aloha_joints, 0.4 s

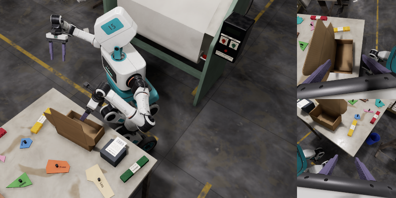R joints 91 58 -39 109 -72 111 8, 407 -245 250, 28 35 -89, 77 -63 0, 69. L joints 112 67 -66 109 -64 99 4, 405 248 251, 29 -35 -89, -76 -65 0, 128. Torso joints 210. Base. Camera 636 1184 1513, -36 -51 -78, -85 52 5
[1.949, 1.163, -1.154, 1.910, -1.126, 1.736, 0.062, 1.00, 1.593, 1.019, -0.685, 1.900, -1.252, 1.941, 0.135, 0.54, 0.210, 0.000, 0.000, 0.000]

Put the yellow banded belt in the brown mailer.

[1.950, 1.163, -1.154, 1.910, -1.125, 1.738, 0.062, 1.00, 1.593, 1.020, -0.684, 1.904, -1.252, 1.939, 0.137, 0.54, 0.210, 0.010, 0.001, 0.216]
